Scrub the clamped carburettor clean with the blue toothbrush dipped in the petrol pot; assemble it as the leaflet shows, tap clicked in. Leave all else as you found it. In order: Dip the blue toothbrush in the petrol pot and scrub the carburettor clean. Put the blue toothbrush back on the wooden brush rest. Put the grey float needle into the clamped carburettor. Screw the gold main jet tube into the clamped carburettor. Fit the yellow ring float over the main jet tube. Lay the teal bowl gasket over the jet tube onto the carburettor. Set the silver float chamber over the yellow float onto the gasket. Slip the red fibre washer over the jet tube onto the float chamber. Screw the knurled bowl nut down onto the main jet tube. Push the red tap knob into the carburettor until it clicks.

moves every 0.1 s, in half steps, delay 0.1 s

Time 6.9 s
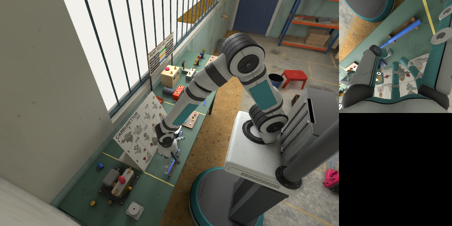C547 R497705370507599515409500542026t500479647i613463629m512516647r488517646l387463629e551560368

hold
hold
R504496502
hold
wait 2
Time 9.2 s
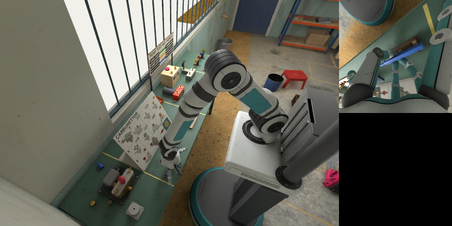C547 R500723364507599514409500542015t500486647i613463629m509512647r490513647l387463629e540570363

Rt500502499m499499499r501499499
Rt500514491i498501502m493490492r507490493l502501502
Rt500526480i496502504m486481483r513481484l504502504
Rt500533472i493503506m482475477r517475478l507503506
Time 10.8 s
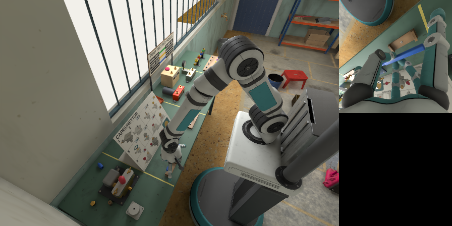C547 R502705366504599509409500542008t500490645i600468640m506511646r493511645l400468640e557556370

R541456587487502506500
R544482597489502504500
R547494600491500505500
R549496601491500505500
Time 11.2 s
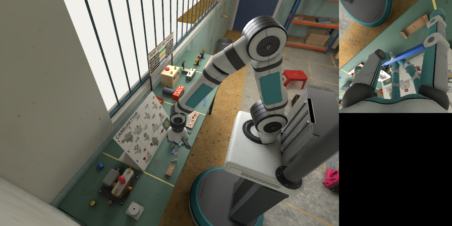C547 R510697385500600499410500543008t500490645i600468640m506511646r493511645l400468640e569551380

R549494601490500503500m487473478r514475479
R549496601490500503500
R546496603491500505500
R542496605491500505500
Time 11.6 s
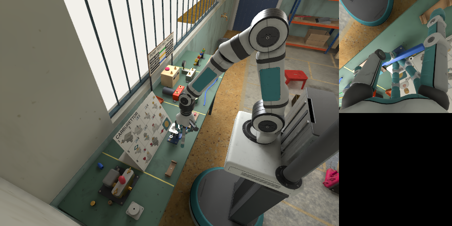C547 R520696407496600491410500543008t500490645i600468640m506511646r493511645l400468640e575550389

R536496607490500503500
R530496608490500503500
R526496608491502505500
R521496609491502505500
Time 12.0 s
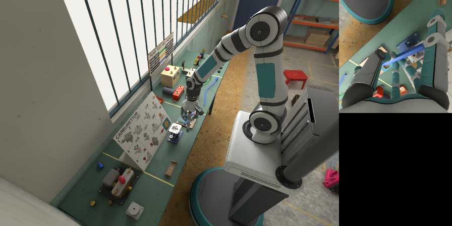C547 R527695431492598483410500543008t500490645i600468640m506511646r493511645l400468640e576552401

R515496610490500503500
R511496610490500503500
R511496610491500505500
R511496610491500505500
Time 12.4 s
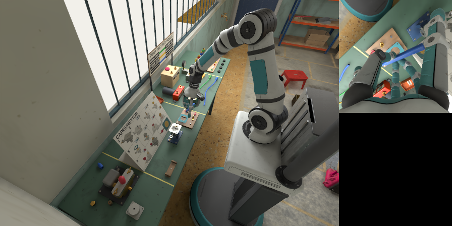C547 R530695455488596475410500544008t500490645i600468640m506511646r493511645l400468640e575559416

R510496609491500505500
R510496609491502505500m488472478r513474479
R510496606491502505500
R511496599491500505500
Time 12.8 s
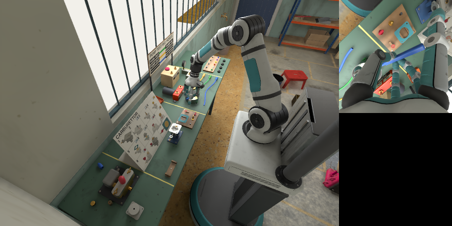C547 R532694479484594468410500544008t500490646i600468640m506510646r493511645l400468640e575571431

R507496578493500504500
R505498551
R503498524
hold
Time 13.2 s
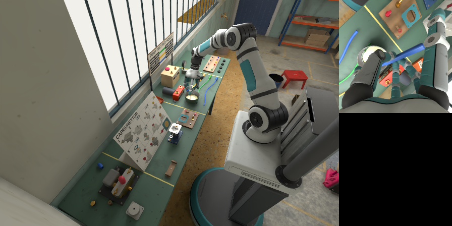C547 R533694494482592464410500544008t500490646i600468640m507510646r493511645l400468640e576579439

hold
hold
hold
hold
R500498496
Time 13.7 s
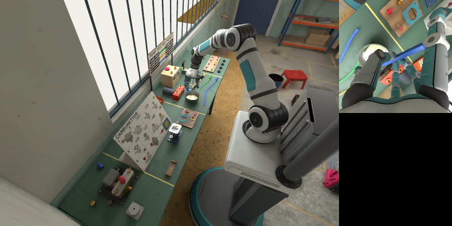C547 R533694495482592464410500544008t500490646i600468640m507510646r493511645l400468640e576578439

hold
R500498496
R501498497498500501500
hold
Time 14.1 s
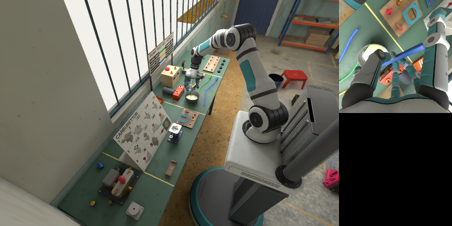C547 R533694494482592464410500544008t500490646i600468640m507510646r493511645l400468640e576578439

hold
R501514497
R501530497m489472478r512474479
R501538497
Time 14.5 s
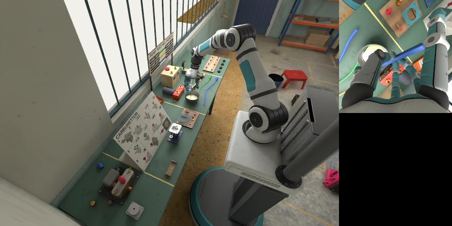C547 R533696494482591464410500544008t500490646i600468640m507510646r493511645l400468640e575580440

R501538497
R502538496
R502536499
R502532499
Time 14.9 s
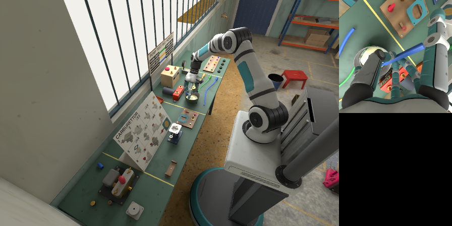C547 R533705494482591463410500544008t500489646i600468640m507510646r493510645l400468640e574585443

R501526497
R502514496
hold
R501498497
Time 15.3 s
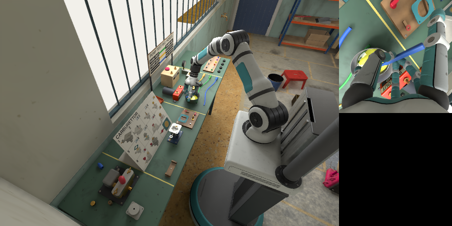C547 R533710494482591464410500544008t500489646i600468640m507510646r493510645l400468640e573587445

Rm489472479r511474480
R501494497
R502472499
R501446497502502499500
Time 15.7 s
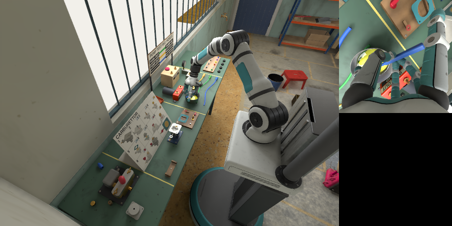C547 R533709494482591464410500544007t500489646i600468640m507510646r493510645l400468640e574586444

R500418493503502498500
R495402484505504497500
R482416455509506495500
R468444424510508494500
